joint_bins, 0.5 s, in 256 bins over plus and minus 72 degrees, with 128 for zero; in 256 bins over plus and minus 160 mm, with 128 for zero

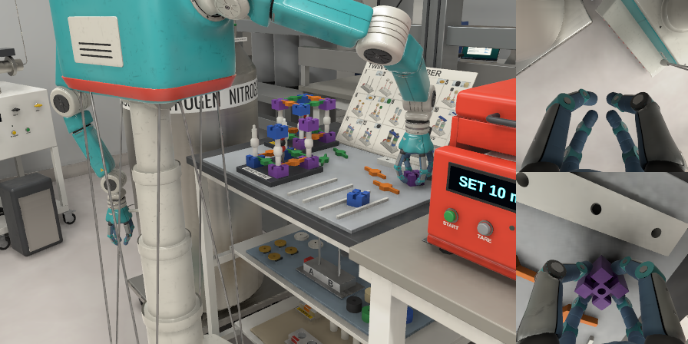R joints 43 63 -75 65 -93 54 -39, 439 -513 887, 1 -1 -100, -64 -77 0, 34, tips 0 -24 122, 23 0 122, 0 23 122, -24 0 122. L joints -2 29 -70 51 -160 24 -36, 82 341 592, 0 0 -100, 0 -100 0, 20, tips 0 17 123, 17 0 123, 0 -17 123, -17 0 123. Torso joints 649. Base. Camera -755 -1005 1361, 71 62 -34, 64 -76 -4

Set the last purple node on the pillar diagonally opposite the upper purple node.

135 147 131 158 128 139 138 38 128 123 132 134 128 135 128 134 135 122 128 135 128 128 128 128 128 128 128 40 128 128 128 128 128 128 128 128 128 128 128 128 128 128 128 128
